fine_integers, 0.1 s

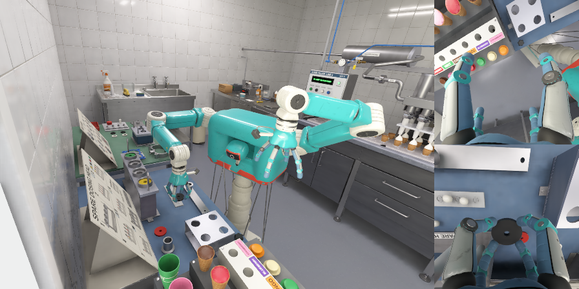R 445 -76 121, 1 1 -100, 90 43 1, 48, tips 0 -30 123, 31 0 123, 0 31 123, -31 0 123. L 391 322 418, 0 0 -100, 0 -100 0, 126, tips 0 73 123, 73 0 123, 0 -73 123, -73 0 123. Base. Camera 1000 534 736, -73 -55 -39, -63 77 8
44541,-7624,12085,16745,26544,155,4794,0,-3041,12287,3095,0,12284,0,3092,12296,-3054,0,12250,39064,32180,41785,31409,10,-28,12610,0,7272,12312,7280,0,12308,0,-7279,12309,-7279,0,12308,0,0,0

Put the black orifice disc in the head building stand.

45110,-9751,17044,16744,26559,119,3313,0,-2512,12206,2324,0,12100,0,2362,12112,-2450,0,12090,39045,32174,41758,31414,8,-19,12610,0,7273,12311,7281,0,12308,0,-7279,12309,-7279,0,12308,-16,0,0
